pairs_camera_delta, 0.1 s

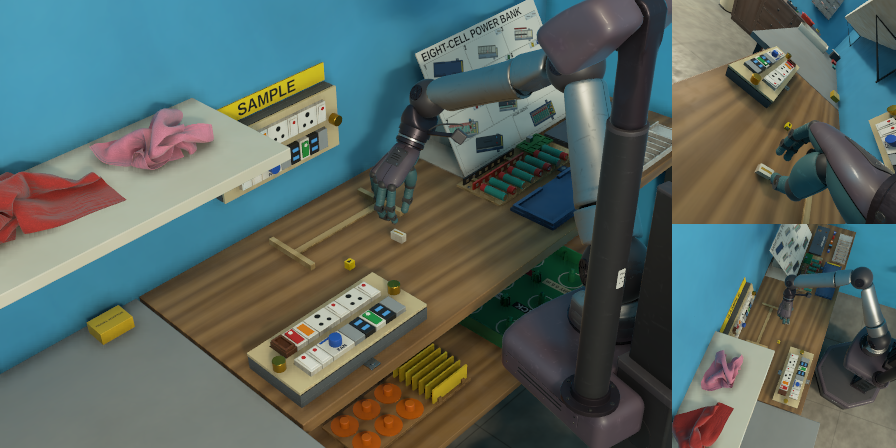R 126 -25 1901, 5 82 57, -70 44 -57, 25, tips 15 27 125, 24 68 126, 6 67 126, -10 40 66, -21 39 59. Base. Camera 1148, -5 -82 -57

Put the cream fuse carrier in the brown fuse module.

position x=+1 y=+8 z=+5 rotation rx=+0.1 ry=-0.5 rz=-0.2 grip=+1 thumb thumb_x=+0 thumb_y=-1 thumb_z=+0 index index_x=+0 index_y=+0 index_z=+0 middle middle_x=+0 middle_y=+0 middle_z=+0 ring ring_x=+0 ring_y=+0 ring_z=+1 little little_x=+1 little_y=+0 little_z=+0 | base forward=+0 left=+0 turn_left=+0.0
